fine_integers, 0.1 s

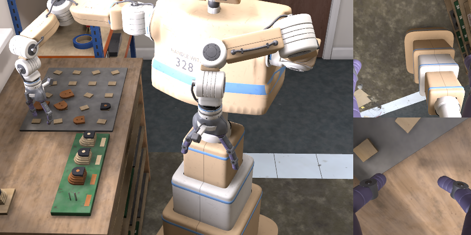R 235 -614 882, 0 0 -100, 20 98 1, 65, tips 0 -41 146, 0 41 146. L 412 161 1123, 0 0 -100, 0 -100 0, 126, tips 0 75 146, 0 -74 147. Base. Camera 1316 557 2022, -69 -38 -61, -46 89 -3
23544,-61428,88167,3088,31249,79,6500,0,-4102,14572,0,4058,14627,41202,16116,112320,31411,-3,-26,12610,0,7455,14602,0,-7402,14657,0,0,0

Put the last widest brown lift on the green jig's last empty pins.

19130,-66302,88171,-333,31371,-21,6554,0,-4054,14564,0,4027,14619,41219,16129,112310,31418,-3,-14,12610,0,7455,14602,0,-7402,14656,15,4,-1
